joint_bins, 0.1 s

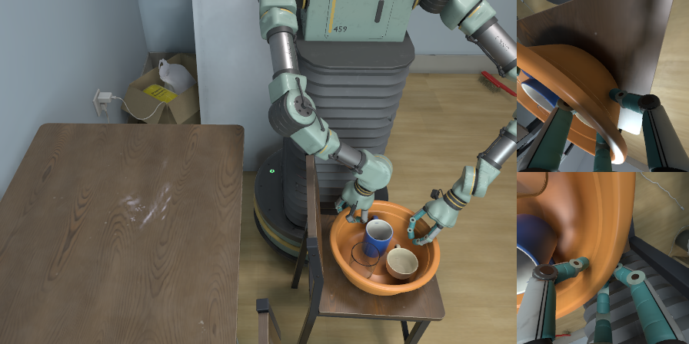R joints 66 -2 -120 74 -118 79 23, 358 12 543, -21 -15 -97, -78 -57 26, 16, tips 0 -31 146, 7 5 148, -7 5 147. L joints 59 45 -117 84 -90 15 137, 436 213 517, 19 -48 -86, -31 80 -51, 13, tips 0 19 147, 10 -6 147, -10 -6 147. Torso joints 269. Camera 1195 -261 1603, -69 0 -73, 0 100 1

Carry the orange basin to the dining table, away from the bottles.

128 128 128 128 128 128 128 0 128 128 128 128 128 128 128 128 128 128 128 128 128 128 128 128 9 128 128 128 126 128 127 129 129 127 128
